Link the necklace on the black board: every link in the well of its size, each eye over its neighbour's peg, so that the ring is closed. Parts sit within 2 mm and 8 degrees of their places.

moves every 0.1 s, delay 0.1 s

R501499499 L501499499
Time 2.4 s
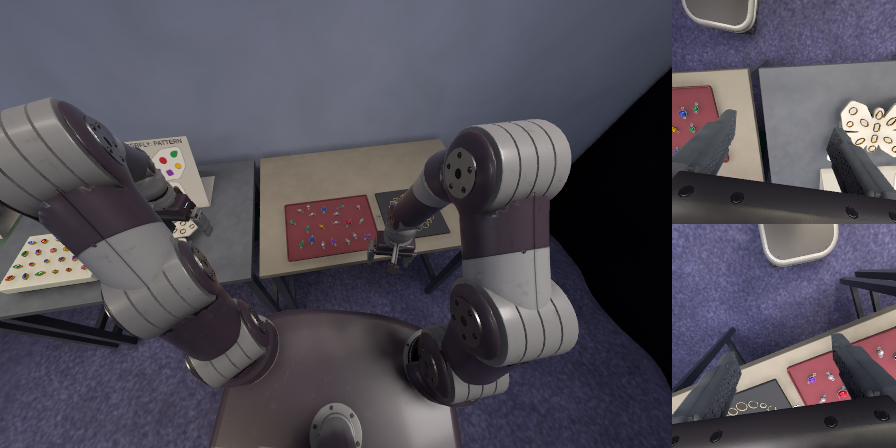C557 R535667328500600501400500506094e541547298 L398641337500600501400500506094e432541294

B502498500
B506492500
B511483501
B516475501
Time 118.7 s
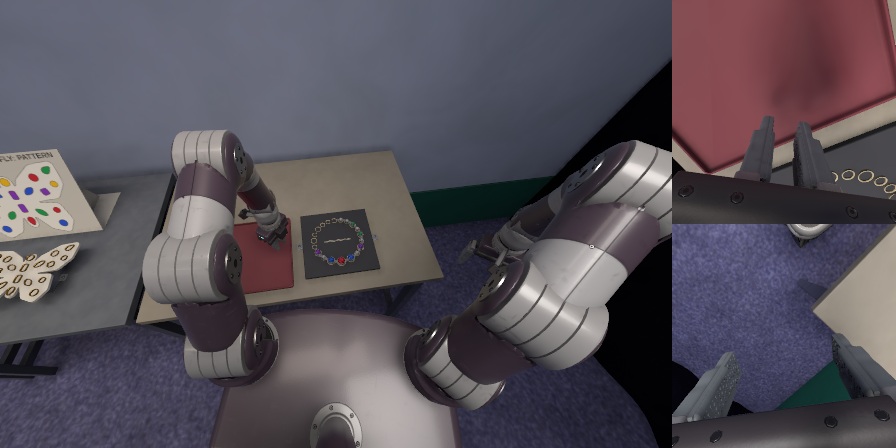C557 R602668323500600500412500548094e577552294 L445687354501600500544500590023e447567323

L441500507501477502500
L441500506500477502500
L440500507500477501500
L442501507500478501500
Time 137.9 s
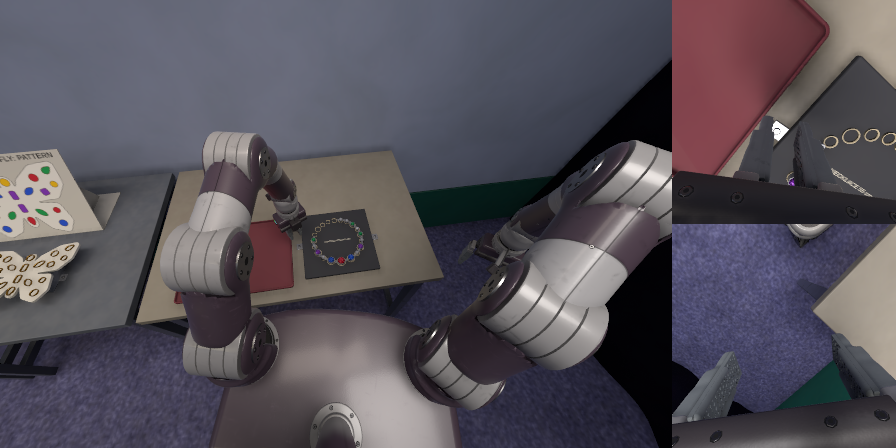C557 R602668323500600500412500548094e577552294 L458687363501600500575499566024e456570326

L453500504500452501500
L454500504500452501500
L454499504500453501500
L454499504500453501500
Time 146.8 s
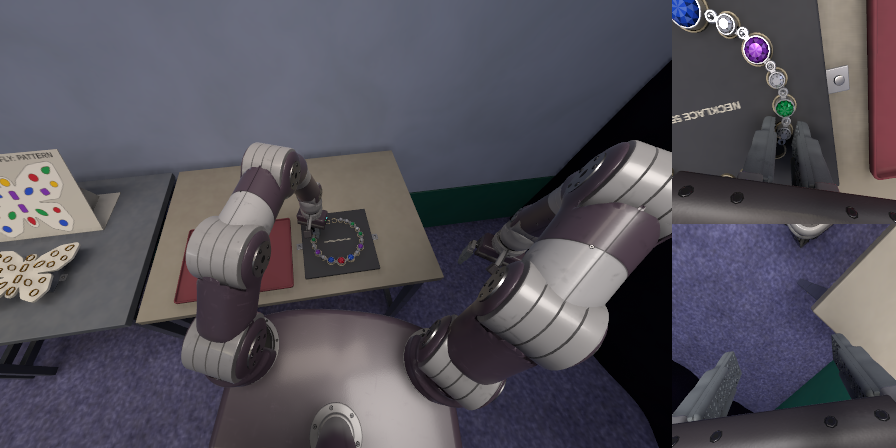C557 R602668323500600500412500548094e577552294 L477694368500600500403500525020e469580330

L492483498500498500500
L483487497500495500507
L470491494500490500500
L458494492500486500500
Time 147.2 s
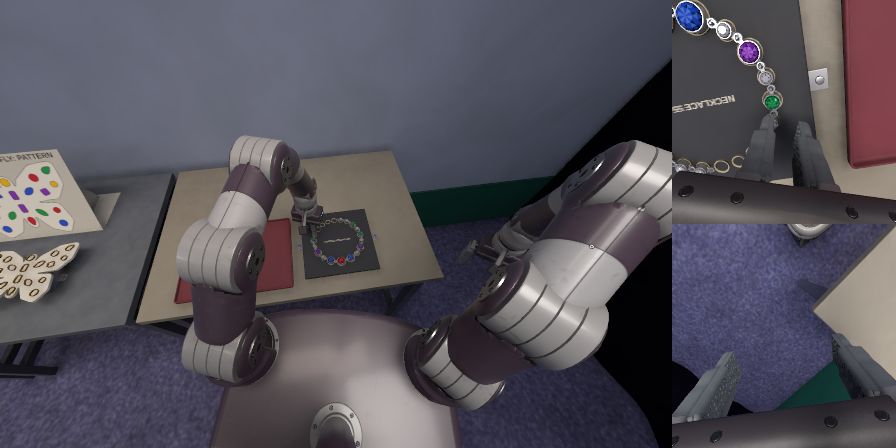C557 R602668323500600500412500548094e577552294 L472688368500600500402500520027e466574328

L448497490500483500500
L442498488500481500500
L439498488500480500500
L438499488499480501500
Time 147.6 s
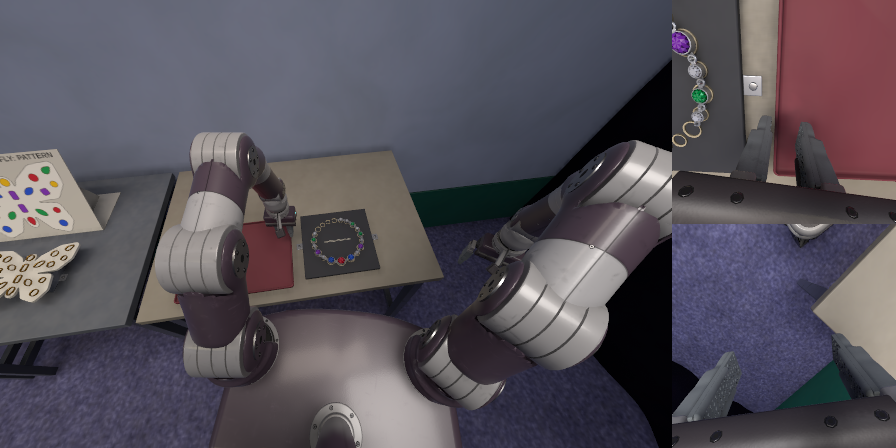C557 R602668323500600500412500548094e577552294 L449686363501600501400501493027e453570326

L439500488499481501500
L439500488500481501500
L439499488500480501500
L439499488500480501500
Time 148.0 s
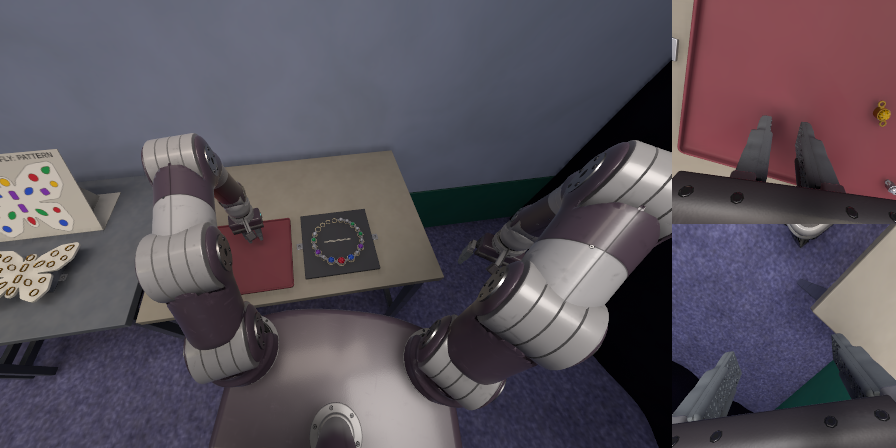C557 R602668323500600500412500548094e578552294 L423686358501600500406501465027e436570324

L439500488500480501500
L439500489500480502500
L440501489499480501500
L440502489499480501500
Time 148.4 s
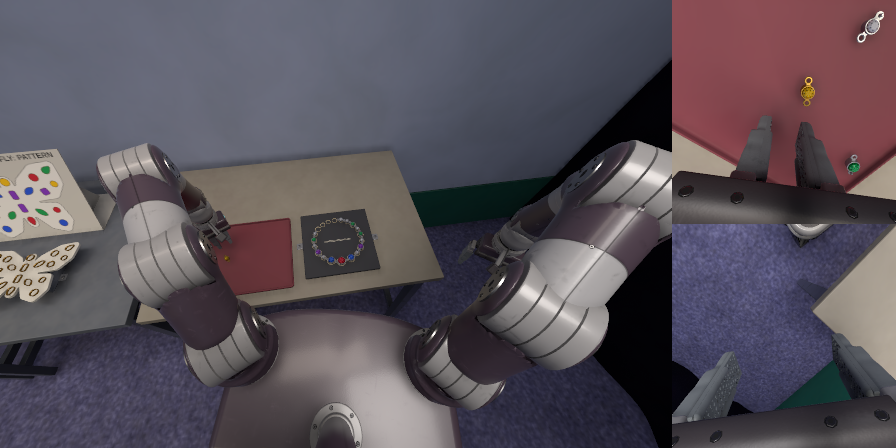C557 R602668323500600500412500548094e578552294 L396686353501600500421501438027e420572319

L445504490500482502500
L453506491500485502500
L466509493500489501500
L477510495500493501500
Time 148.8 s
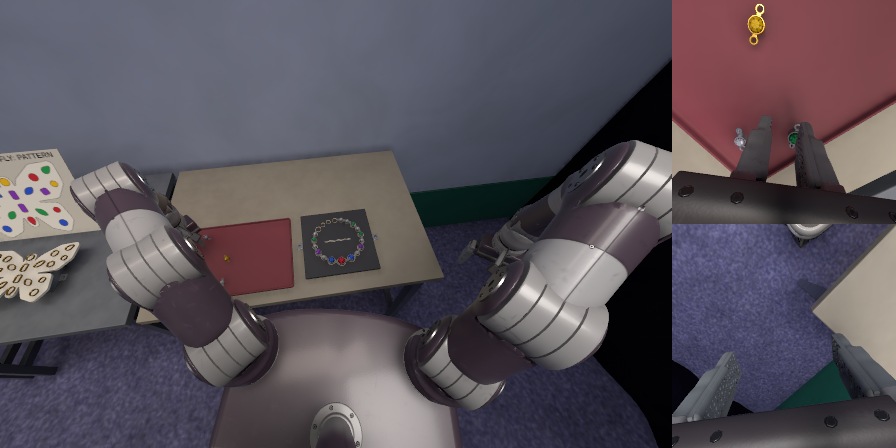C557 R602668323500600500412500548094e578552294 L374689349501600500439500421027e408579316

L489506498500496501500
hold
hold
L501499499
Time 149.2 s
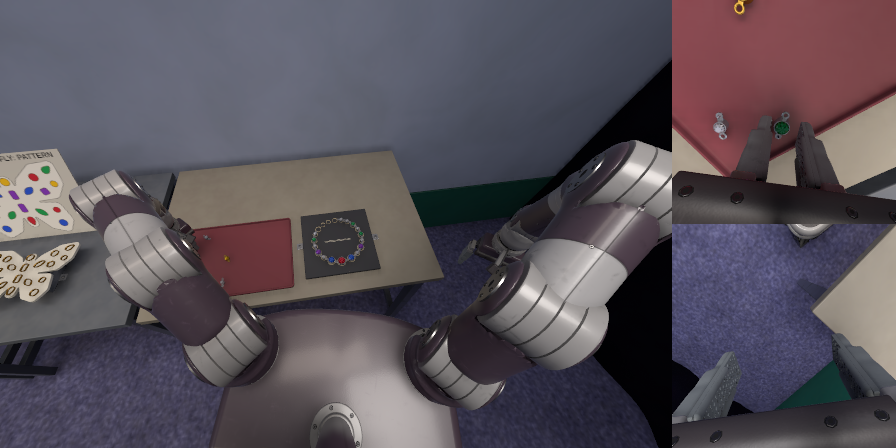C557 R602668323500600500412500548094e578552294 L370691348500600500443500418027e404583315

hold
hold
hold
L501499499
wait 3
L500500501
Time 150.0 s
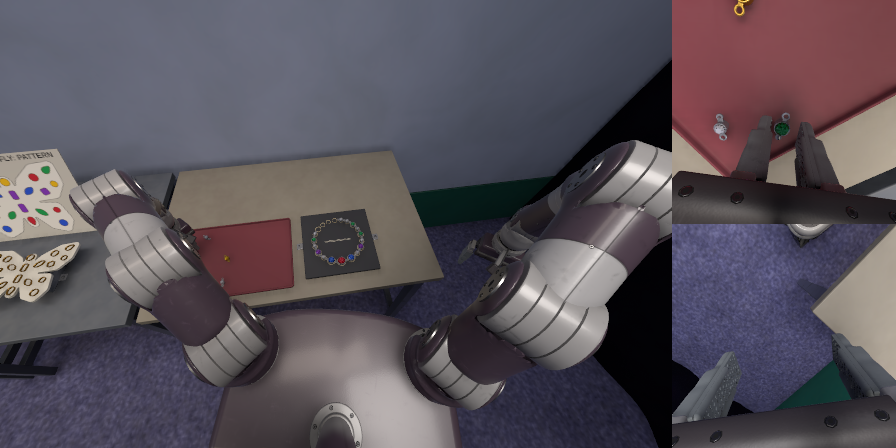C557 R602668323500600500412500548094e578552294 L370691348500600500443500418027e404583315

L500502502
L501504502
L501506500
L500508499
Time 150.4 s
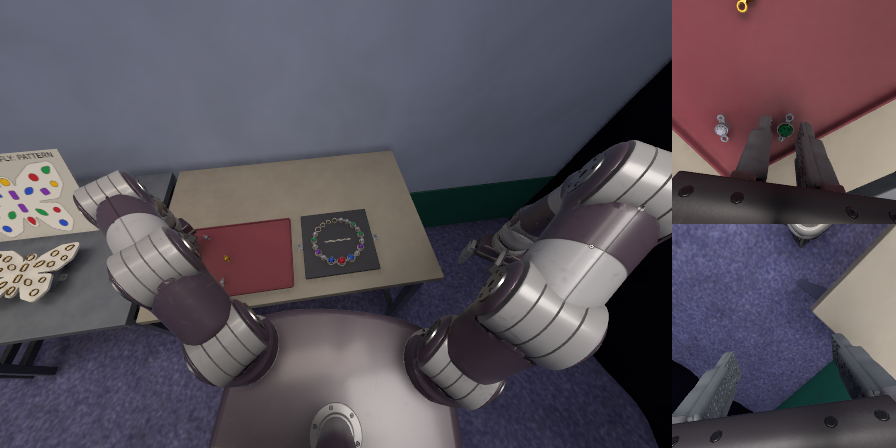C557 R602668323500600500412500548094e578552294 L370693349500600500443500418027e404584316

L500508499
L500505499
hold
L500500499
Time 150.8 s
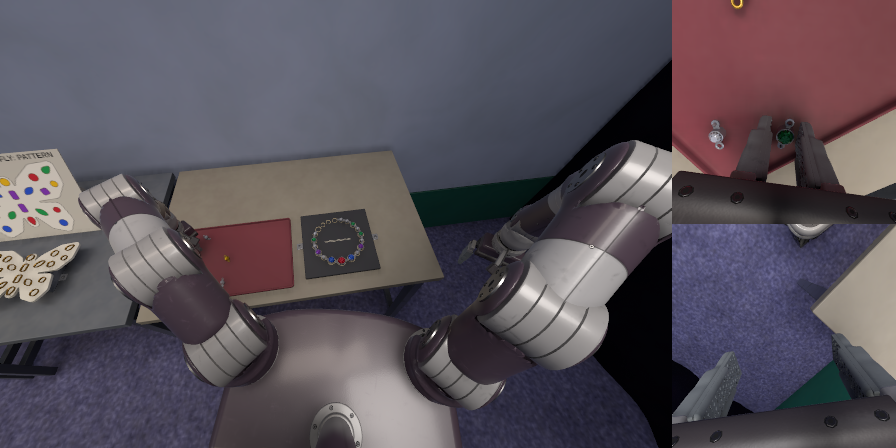C557 R602668323500600500412500548094e578552294 L370696349500600500443500418027e403587316

L501499499500500500488
hold
hold
hold
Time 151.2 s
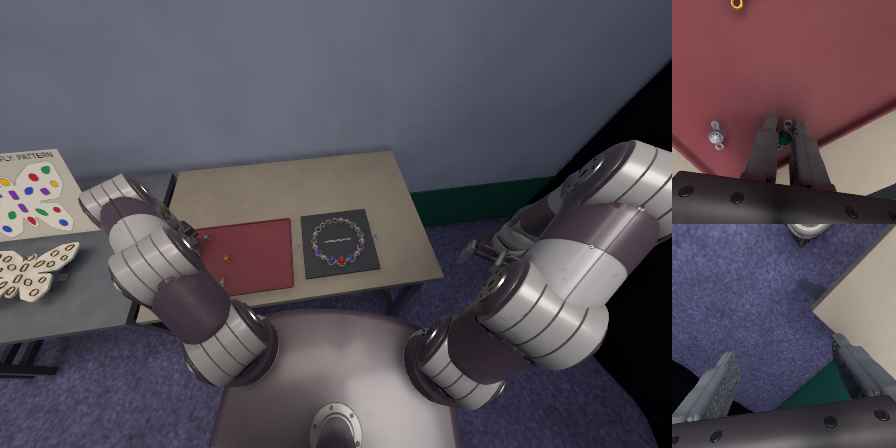C557 R602668323500600500412500548094e578552294 L370696349500600500443500418017e403587316

hold
L500499499500500500497
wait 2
L500491499
L502483500
L508481501501503500500
L518483502500506500496
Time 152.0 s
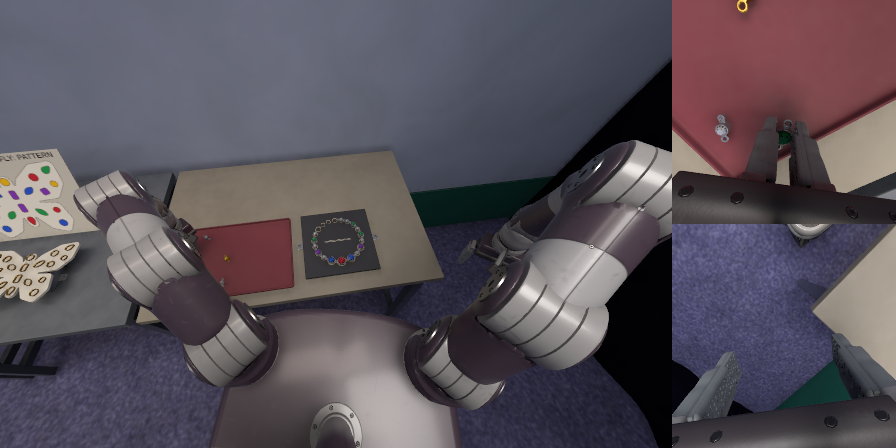C557 R602668323500600500412500548094e578552294 L371692349500600500443500418017e404584316

L530487505500511500500
L542491508500515500505
L553494510500519499500
L560496511500522499500
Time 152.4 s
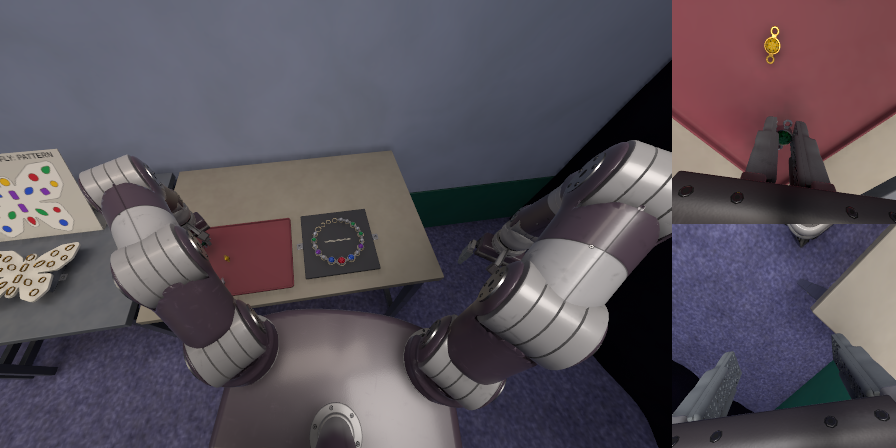C557 R602668323500600500412500548094e578552294 L385687352499600500429500430017e412577317

L562498512500523499500
L562499512500523499500
L562499512500523499500
L562499512500523499500
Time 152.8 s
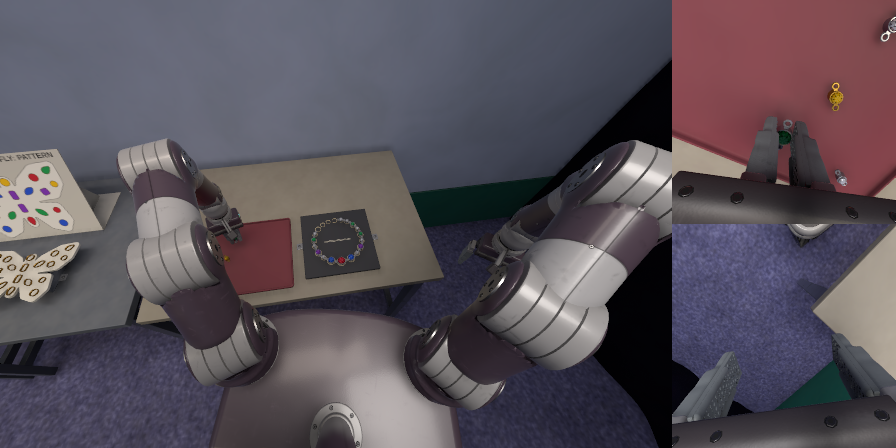C557 R602668323500600500412500548094e578552294 L412686358499600500409499458017e427572322

L562499512500523499500
L562499512500523499500
L562500512500523499500
L562500513500523498500
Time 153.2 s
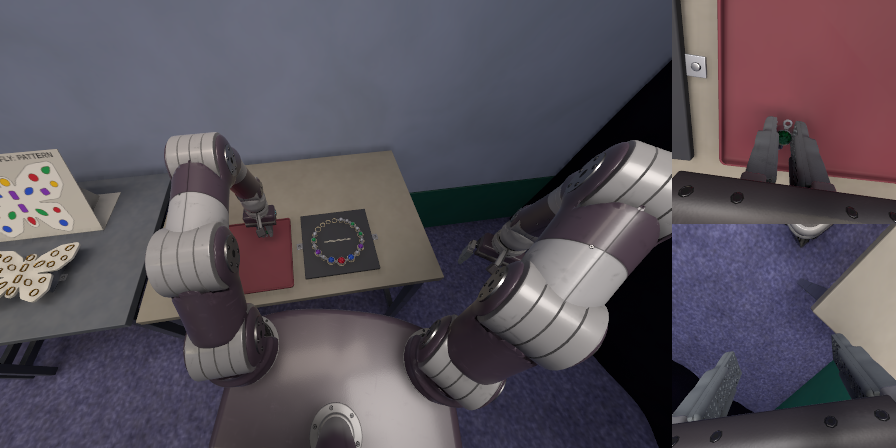C557 R602668323500600500412500548094e577552294 L439686364499600500400499492017e443571326

L562500513500523498500
L560501513500522499500
L555503511500520499500
L548504509500518499500
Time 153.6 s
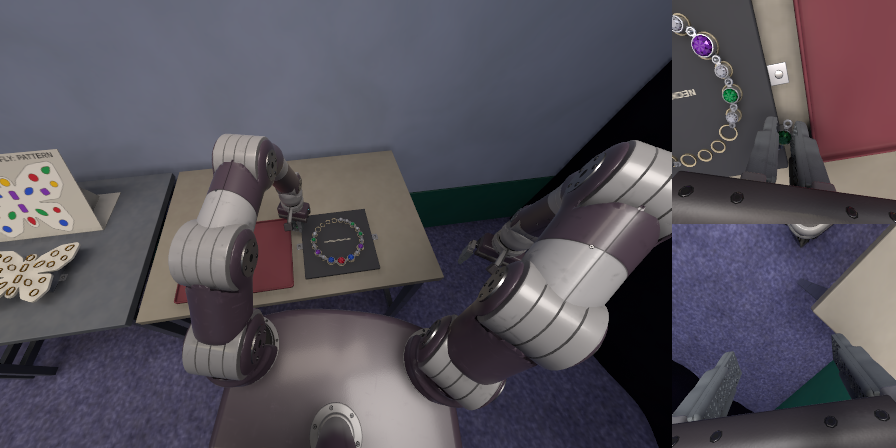C557 R602668323500600500412500548094e577552294 L465687370499600499403499525017e459573329

L535506507501514499500
L522507504501509499500
L510505502
L503501501500501499500
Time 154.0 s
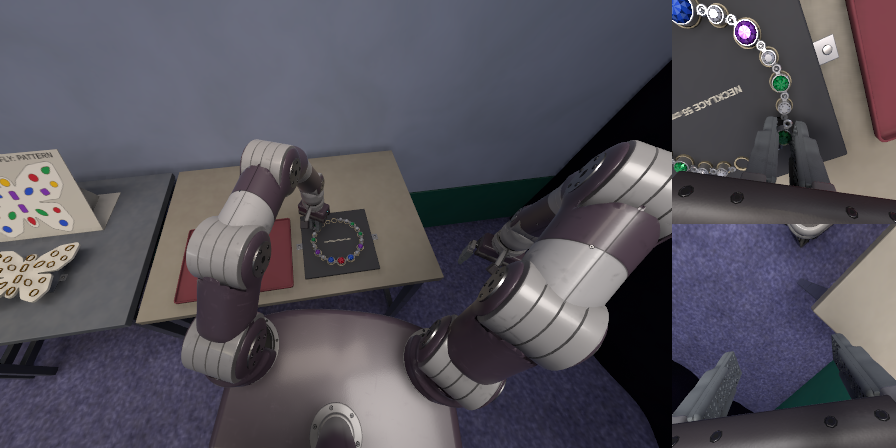C557 R602668323500600500412500548094e577552294 L479689373499600500409499542017e469578330

hold
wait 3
L499500499
L498500499
hold
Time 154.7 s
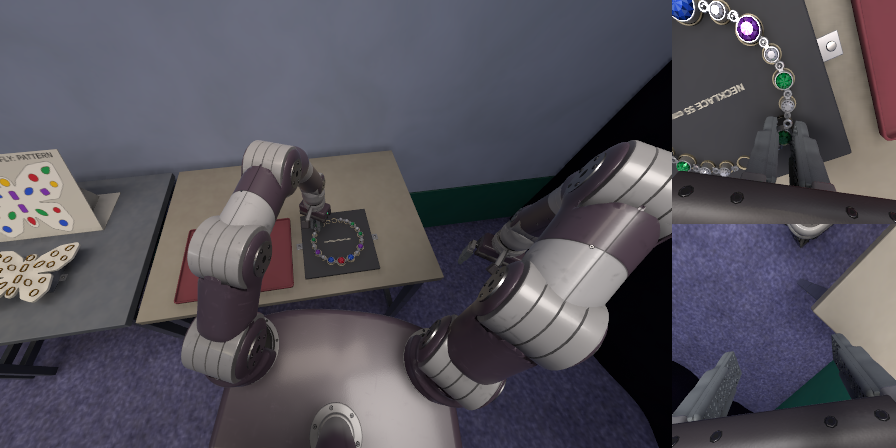C557 R602668323500600500412500548094e577552294 L479690373500600500409500542017e469578330

hold
hold
L500504499
L500508499
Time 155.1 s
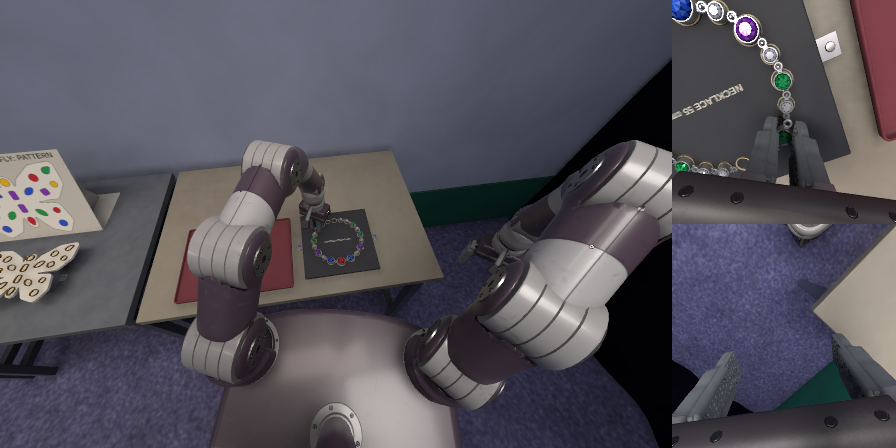C557 R602668323500600500412500548094e577552294 L479690373500600500409500542017e469579331

L500508499
L499506499
L499504499
L499503499
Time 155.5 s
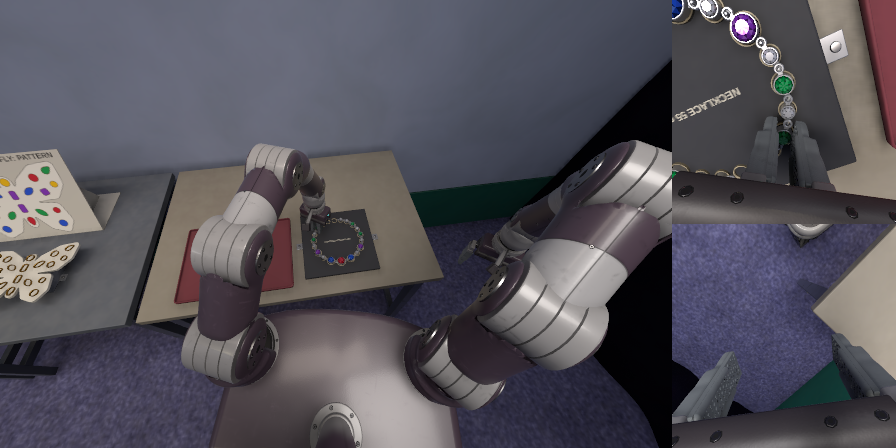C557 R602668323500600500412500548094e577552294 L479693373500600500409500542017e470581331

hold
L499501499500500500514
L499500499500500500507
hold
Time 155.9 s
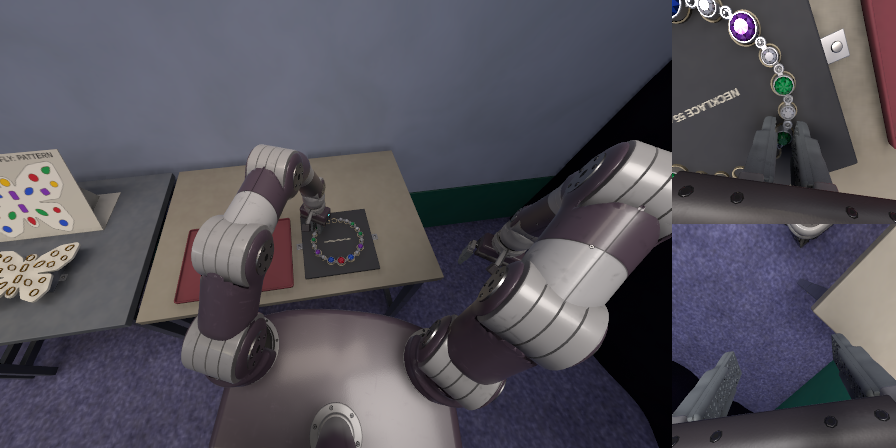C557 R602668323500600500412500548094e577552294 L479694373500600500409500542028e470582332

hold
hold
hold
L499499499500500500491
hold
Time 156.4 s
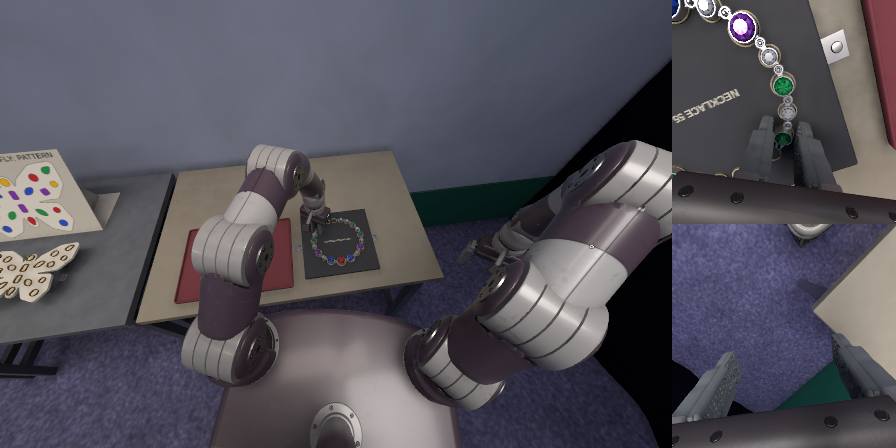C557 R602668323500600500412500548094e577552294 L479694373500600500409500542017e470582332

hold
hold
L500499499500500500497
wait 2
L499497500501500500496
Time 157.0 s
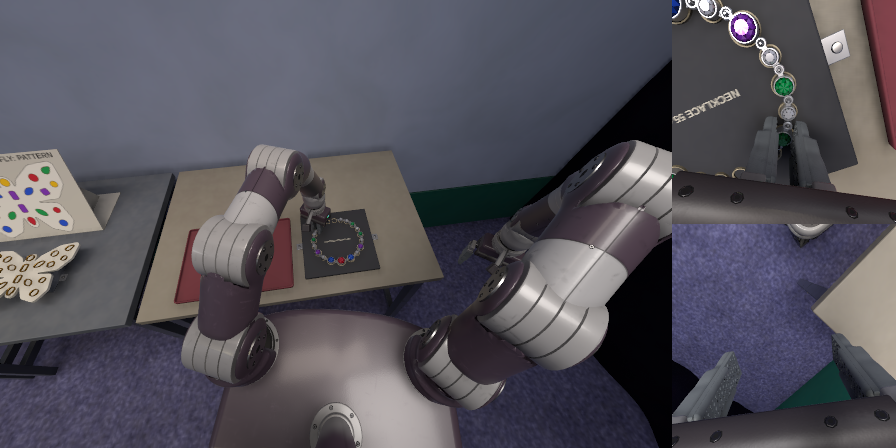C557 R602668323500600500412500548094e577552294 L479694373500600500409500542017e470582332

L499494500
L499491499500500500505
L499490499
L499492499
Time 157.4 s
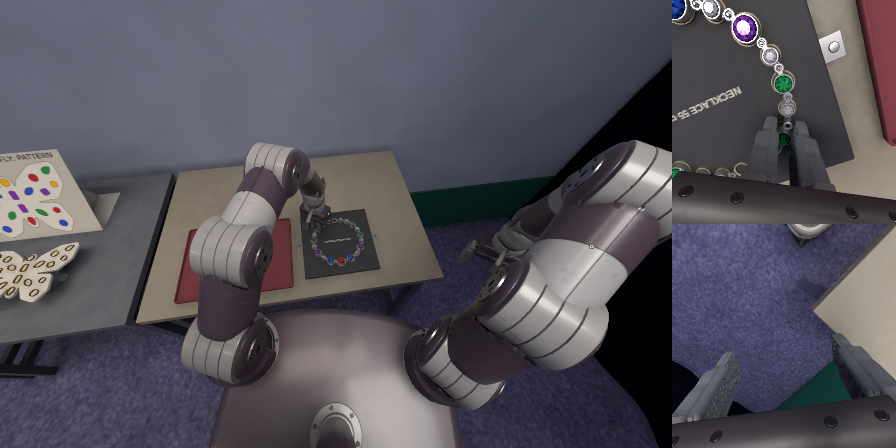C557 R602668323500600500412500548094e577552294 L479692373500600500409499542017e470580331

L499495499
L499497499
hold
hold
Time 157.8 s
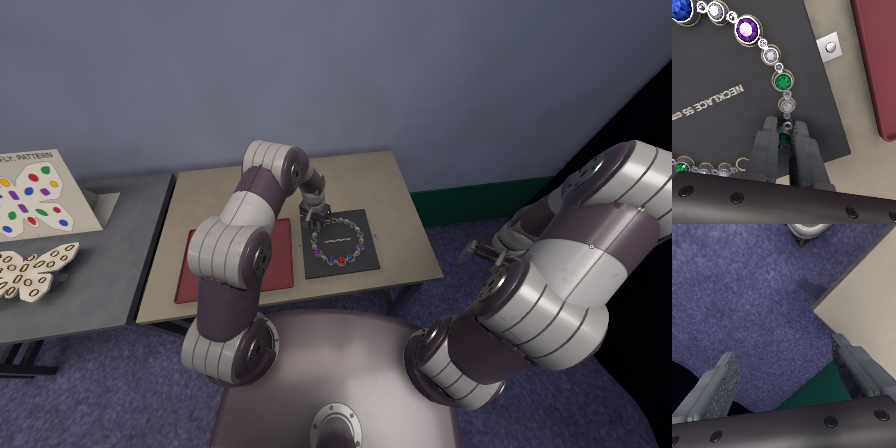C557 R602668323500600500412500548094e577552294 L479690373500600500409500542017e469578330

L503494497
L509490494
L517492488
L523498483
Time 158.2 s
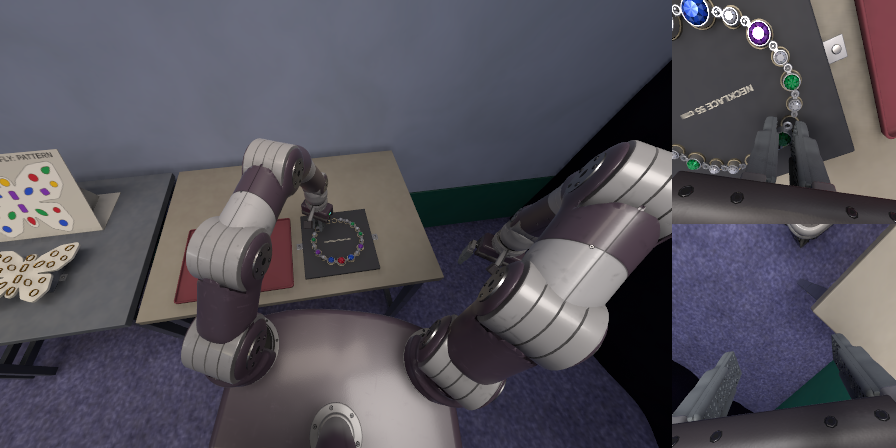C557 R602668323500600500412500548094e577552294 L482687371499600500409499542017e471577329

L520504486
L512508492
L504510496
L500510498
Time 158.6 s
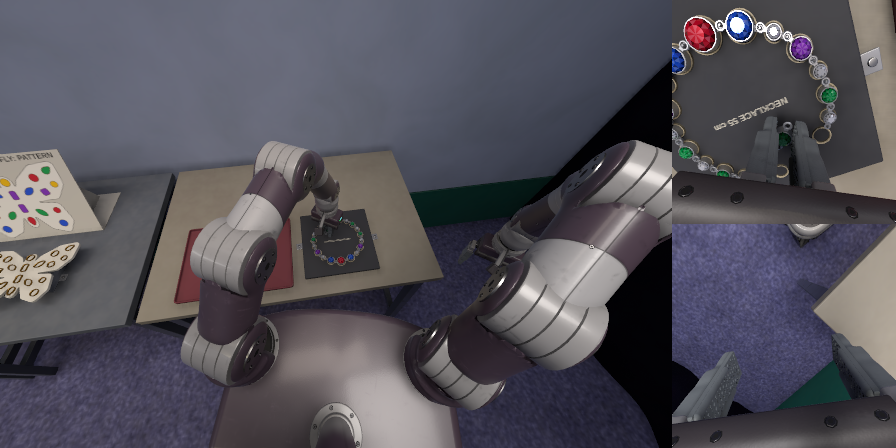C557 R602668323500600500412500548094e577552294 L490690367499600500409499542017e476577327

L499509499
L499507499
L499504499
L499502499500500500515
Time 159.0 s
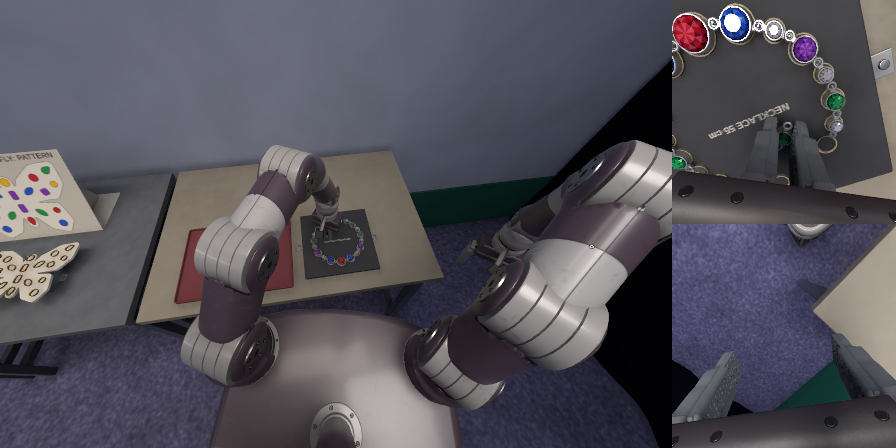C557 R602668323500600500412500548094e577552294 L490694366500600500409500542017e476580328

L499500499500500500510
hold
hold
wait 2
L500499501500507499500
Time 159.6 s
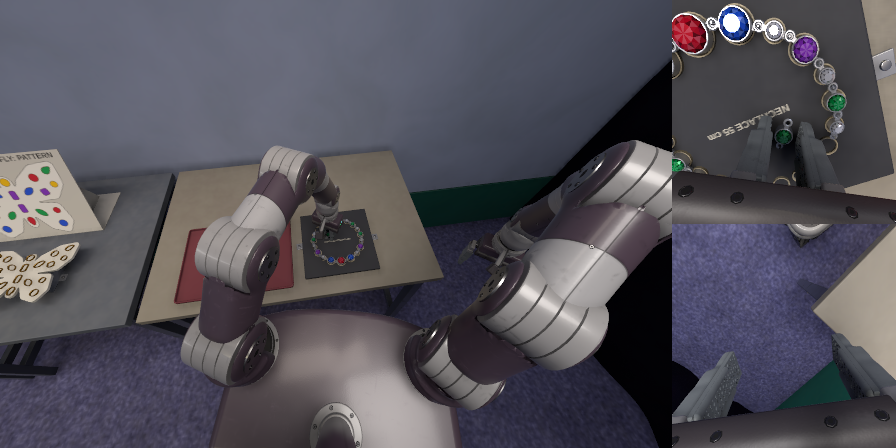C557 R602668323500600500412500548094e577552294 L490694366499600500409500542027e477580328

L500500503500512499488
L500500502500509500500
hold
hold
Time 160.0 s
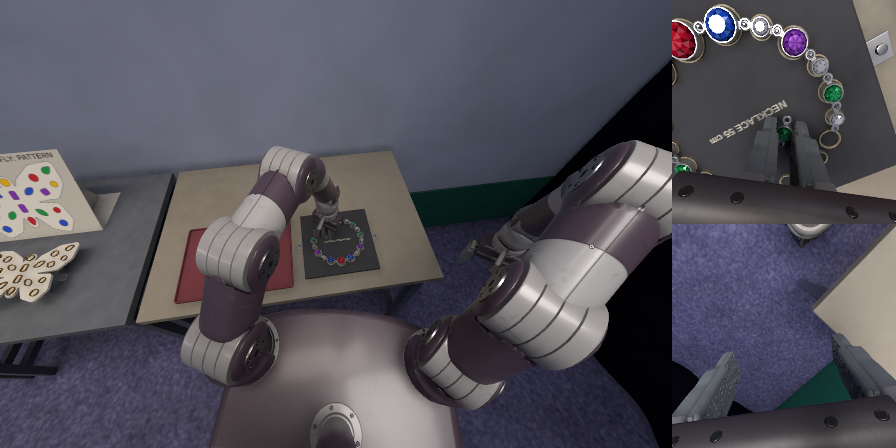C557 R602668323500600500412500548094e577552294 L490694367500600500415500552017e476581329

L499499499500500500497
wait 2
L499491499
L498484500
L495484502
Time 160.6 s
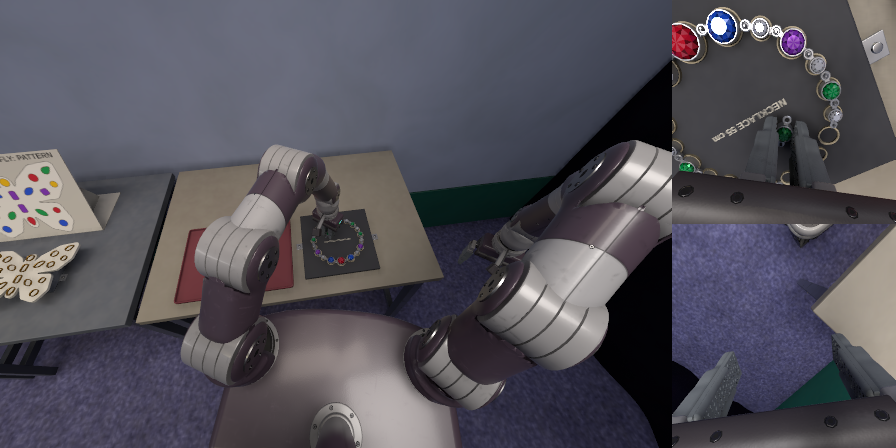C557 R602668323500600500412500548094e577552294 L490692367500600500415500553017e476580328

L491488504500499500496
L482494510500498500500
L475498515500498500500
L478503512500498500505
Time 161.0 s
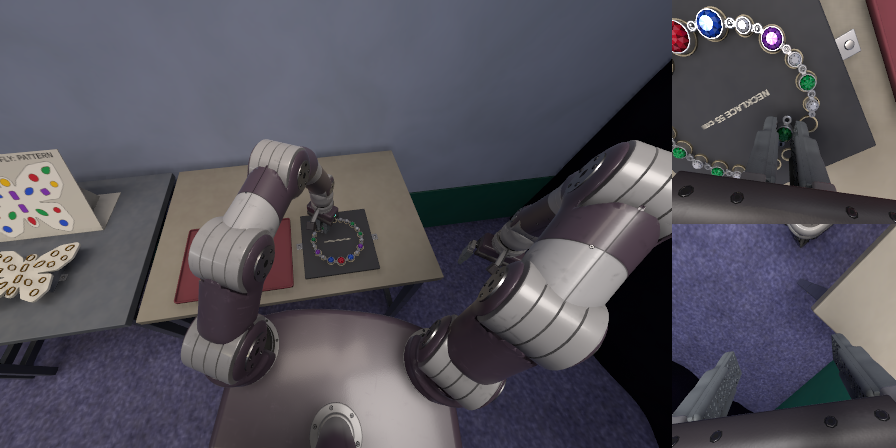C557 R602668323500600500412500548094e577552294 L484688371500600500414500551017e473577328

L487506507
L494503503501499500500
L498500500
hold
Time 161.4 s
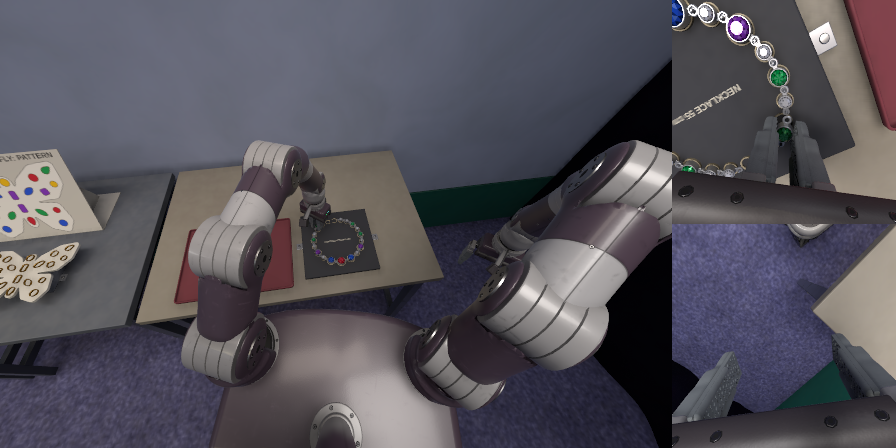C557 R602668323500600500412500548094e577552293 L480689374500600500413500549017e469579331

hold
L500505499
L500509499
L500508499
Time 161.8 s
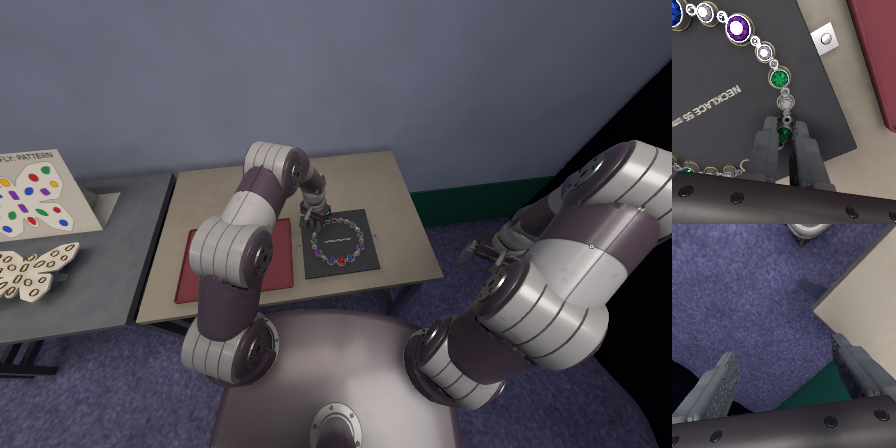C557 R602668323500600500412500548094e577552294 L480691374500600500413500549017e469579331

L500506499
L500504499
L499503499
hold
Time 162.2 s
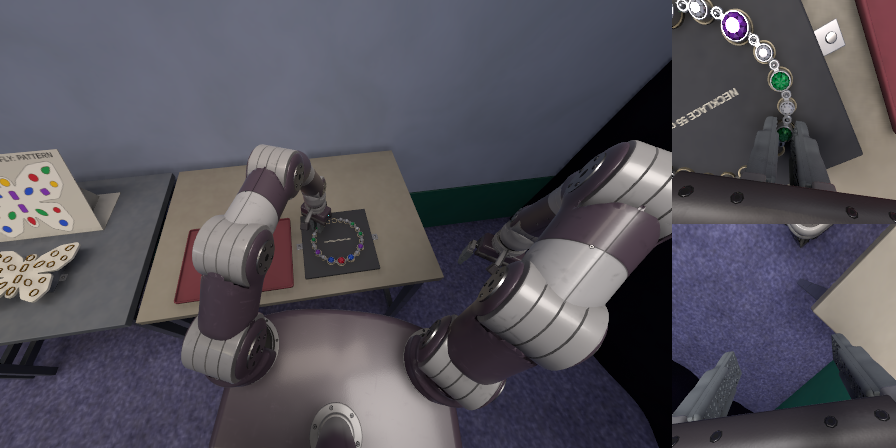C557 R602668323500600500412500548094e577552294 L480694374500600500413500550017e470582332

L499501499500500500514
L500500499500500500507
hold
hold
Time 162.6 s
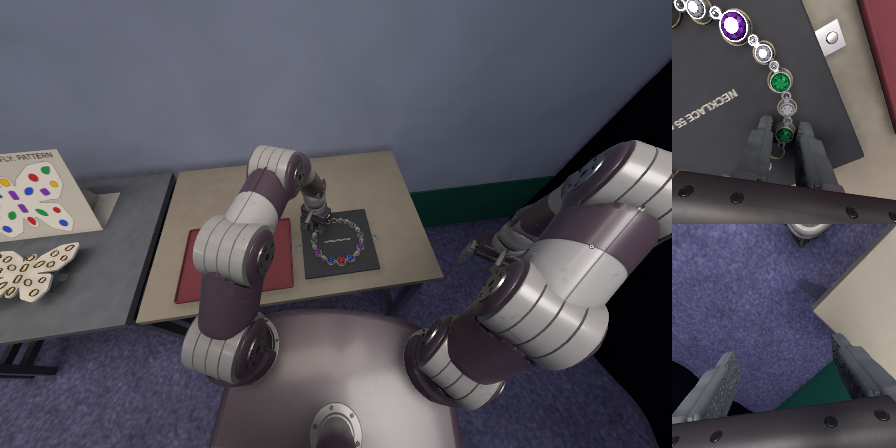C557 R602668323500600500412500548094e577552294 L480694374500600500413500550024e470582332

hold
hold
L499491500
L498483499
L492483498500497500500
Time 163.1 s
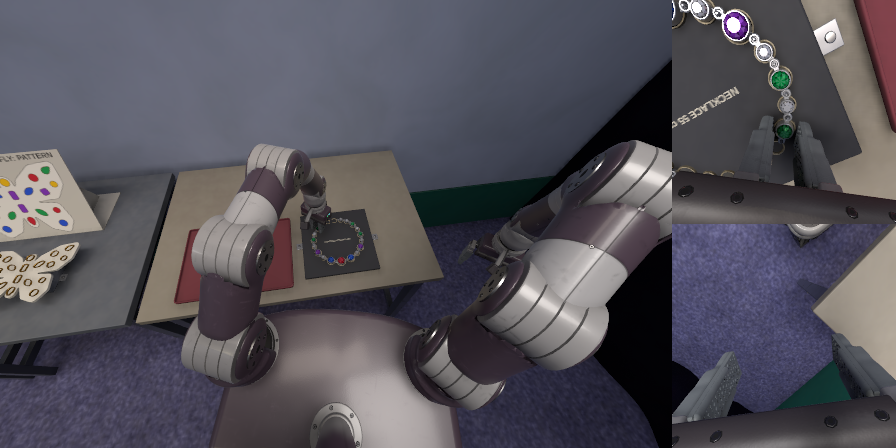C557 R602668323500600500412500548094e577552293 L480692374500600500413500549024e470581332

L483487498500492500500
L471492497500486500500
L459494496500481500500
L450496495500477500500
